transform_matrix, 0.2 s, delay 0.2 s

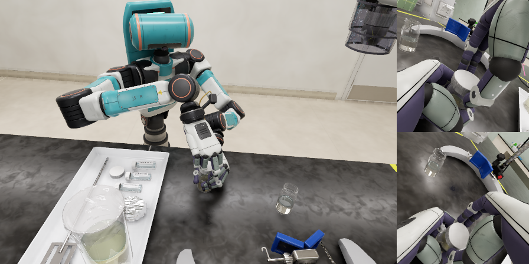R 655 -236 87, 0 0 -100, 99 -15 0, 47, tips 15 14 122, 23 75 123, 6 76 123, -9 31 78, -18 32 70. L 658 -255 36, 14 -90 -42, -99 -15 -1, 13, tips 16 -30 119, 25 -58 120, 6 -57 121, -8 -29 63, -17 -31 56. Camera 996 -593 557, -59 55 -58, 66 75 4
right matrix: 0.155 0.988 -0.003 0.655 0.988 -0.155 -0.002 -0.236 -0.002 -0.003 -1.000 0.087; gripper: 0.047; thumb: 0.015 0.014 0.122; index: 0.023 0.075 0.123; middle: 0.006 0.076 0.123; ring: -0.009 0.031 0.078; little: -0.018 0.032 0.070
left matrix: 0.059 -0.988 0.142 0.658 -0.418 -0.154 -0.895 -0.255 0.906 -0.006 -0.422 0.036; gripper: 0.013; thumb: 0.016 -0.030 0.119; index: 0.025 -0.058 0.120; middle: 0.006 -0.057 0.121; ring: -0.008 -0.029 0.063; little: -0.017 -0.031 0.056

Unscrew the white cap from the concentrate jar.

right matrix: 0.155 0.988 -0.004 0.656 0.988 -0.155 -0.001 -0.236 -0.002 -0.004 -1.000 0.086; gripper: 0.041; thumb: 0.015 0.013 0.122; index: 0.023 0.069 0.123; middle: 0.006 0.068 0.123; ring: -0.009 0.031 0.077; little: -0.018 0.033 0.071
left matrix: 0.064 -0.988 0.141 0.659 -0.417 -0.155 -0.896 -0.256 0.907 -0.002 -0.422 0.031; gripper: 0.000; thumb: 0.019 -0.068 0.098; index: 0.020 -0.041 0.113; middle: 0.005 -0.035 0.107; little: -0.017 -0.031 0.057
